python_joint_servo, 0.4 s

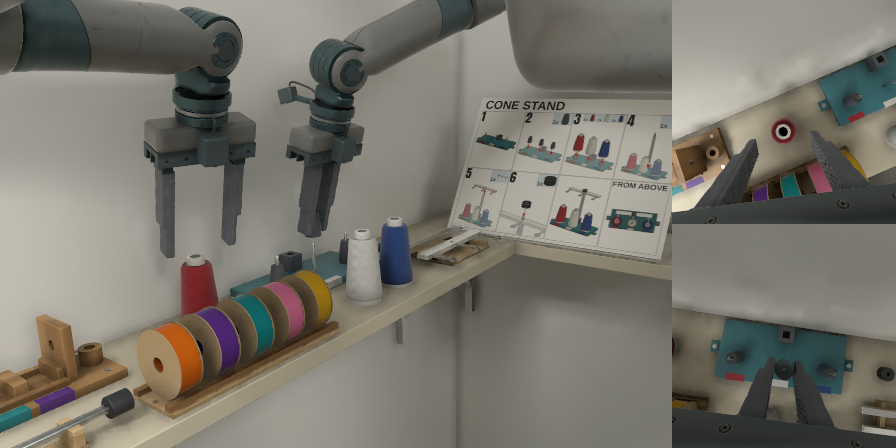R joints 85 23 -111 97 66 -62 71, 646 -73 101, 25 5 -97, 21 -98 0, 26. L joints 71 40 -90 117 57 -82 76, 577 165 137, 26 -2 -97, -6 -100 0, 76. Torso joints 821. Base. Camera -198 538 365, 76 -60 -25, -62 -78 -4
right.servo_j([1.475, 0.408, -1.940, 1.701, 1.147, -1.080, 1.247])
right.gripper.move(0.026)
left.servo_j([1.242, 0.695, -1.569, 2.036, 0.990, -1.429, 1.321])
left.gripper.move(0.076)
torso.move(0.821)
base.move(0.000, 0.000, 0.000)

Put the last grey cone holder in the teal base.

right.servo_j([1.458, 0.395, -1.946, 1.685, 1.130, -1.080, 1.258])
right.gripper.move(0.016)
